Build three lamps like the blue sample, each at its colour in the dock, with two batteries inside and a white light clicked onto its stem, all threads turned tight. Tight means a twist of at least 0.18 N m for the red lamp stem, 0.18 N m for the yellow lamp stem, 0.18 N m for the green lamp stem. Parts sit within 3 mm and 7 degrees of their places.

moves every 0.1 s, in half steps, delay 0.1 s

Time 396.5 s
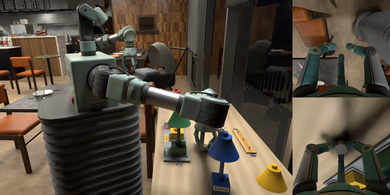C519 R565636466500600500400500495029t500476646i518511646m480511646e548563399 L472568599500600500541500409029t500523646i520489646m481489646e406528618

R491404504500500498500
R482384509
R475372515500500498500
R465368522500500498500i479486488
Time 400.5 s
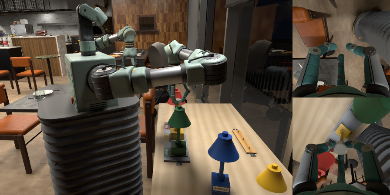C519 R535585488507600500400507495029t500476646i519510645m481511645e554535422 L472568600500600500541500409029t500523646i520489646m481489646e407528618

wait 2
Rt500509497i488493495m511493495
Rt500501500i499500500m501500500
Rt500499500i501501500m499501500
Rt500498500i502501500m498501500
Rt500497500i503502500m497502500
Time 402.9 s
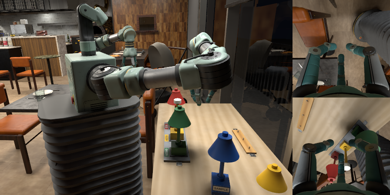C519 R560578462504600500400504495045t500469646i526515646m474515647e546530395 L472568599500600500541500409029t500523646i520489646m481489646e406528618

R592524402
R592528402
R592530402
R592532402500500500500
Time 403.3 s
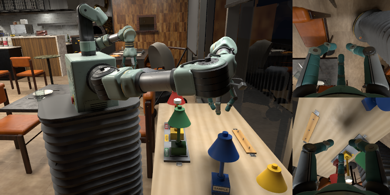C519 R575582446503600501400503495045t500469646i526515646m474515647e542533385 L472568599500600500541500409029t500523646i520489646m481489646e406528618

R590534403500500502500
R590536403
R590540405
R588542405498500500500
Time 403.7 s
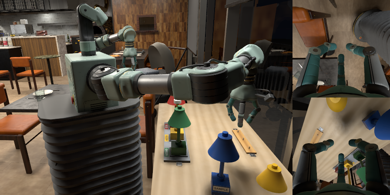C519 R591588430501600501400501495045t500469646i526515646m474515647e539536381 L472568599500600500541500409029t500523646i520489646m481489646e406528618

R585546408498500500500
R582550414
R574554423500500500500
R561554436500500500500
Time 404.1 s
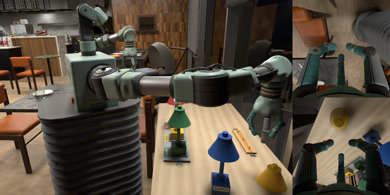C519 R605596415500600500400500495045t500469646i526515646m474515647e541539383 L472568599500600500541500409029t500523646i520489646m481489646e406528618

R541554455
R523552474
R509540487
R503524494
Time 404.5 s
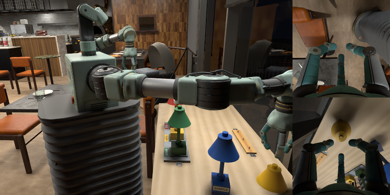C519 R612606408500600501400500495045t500469646i526515646m474515647e544543387 L472568599500600500541500409029t500523646i520489646m481489646e406528618

R498508498
R498500500
hold
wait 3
R495496503
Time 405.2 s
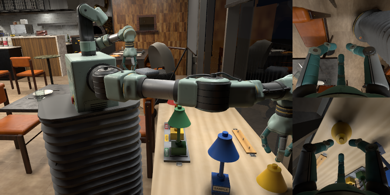C519 R612608407500600500400500495045t500469646i526515646m474515647e544545387 L472568599500600500541500409029t500523646i520489646m481489646e406528618

hold
hold
hold
hold
R496514499t500505500i497498500m504498500
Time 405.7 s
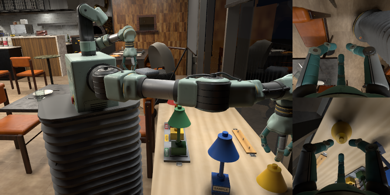C519 R612608408500600500400500495045t500469646i526515646m474515647e544545387 L472568599500600500541500409029t500523646i520489646m481489646e406528618

R494534497
R494550497t500504500i497498500
R496552497t500502499i497498499m504498498
R498544500t500506498i492495498m509495497
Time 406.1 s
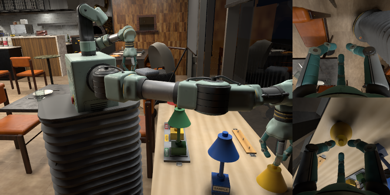C519 R612614408500600500400500495037t500474646i524513646m477513647e544547387 L472568599500600500541500409029t500523646i520489646m481489646e406528618

R498532500t500500501i499500500m500500501
R498516500498500500500t500498501i501501501m498501501
hold
hold
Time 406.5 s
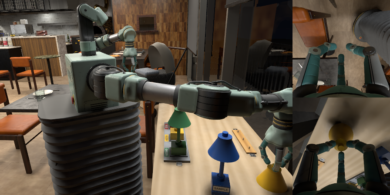C519 R612619408500600500400500495034t500475647i521512646m479512646e544550388 L472568599500600500541500409029t500523646i520489646m481489646e406528618

R498498502500500500500
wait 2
Rt500505500i496498500m504498500
R496496499
Rt500505500i496498500
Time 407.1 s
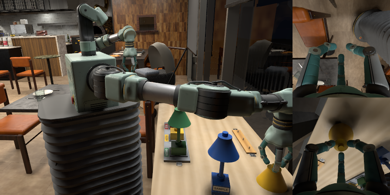C519 R612619408500600500400500495035t500475647i522513646m478513646e545550388 L472568599500600500541500409029t500523646i520489646m481489646e406528618

Rt500505500i496498500m504498500
Rt500505500i496498500m504498500
Rt500505500i496498500m504498500
Rt500505500i496497500m504497500
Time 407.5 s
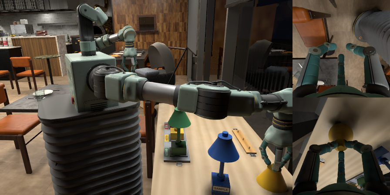C519 R612619408500600500400500495023t500481647i517510646m483510646e544550388 L472568599500600500541500409029t500523646i520489646m481489646e406528618

Rt500505500i496497500m504497500
Rt500505500i496497500m504497500
Rt500502499i499499499m501499499
Rt500507496i492495495m508495495
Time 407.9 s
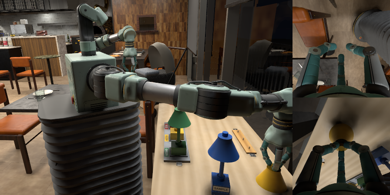C519 R612619408500600500400500495015t500486648i514508647m486508647e544550388 L472568599500600500541500409029t500523646i520489646m481489646e406528618

Rt500513492i484491490m516491490
Rt500517491i480489487m520488487
hold
R498496500t500515492
